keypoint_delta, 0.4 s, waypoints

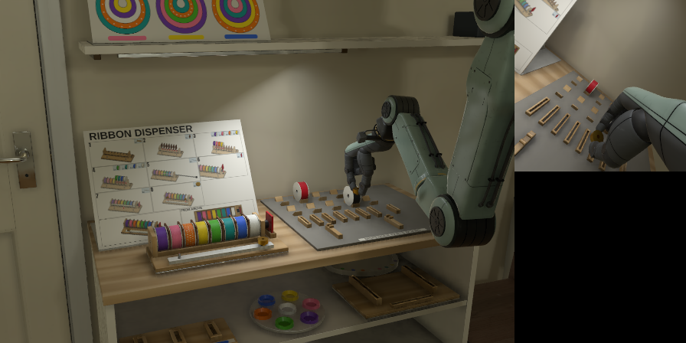R 270 439 1359, 0 100 4, -39 -4 92, 9, tips 20 37 148, 21 76 150, 9 54 76, -13 52 68. Base. Camera 542, 0 28 96, 100 0 0

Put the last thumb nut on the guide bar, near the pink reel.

R395504395497499506503500489t501509498i501492498m500499501r500500500 B500500500
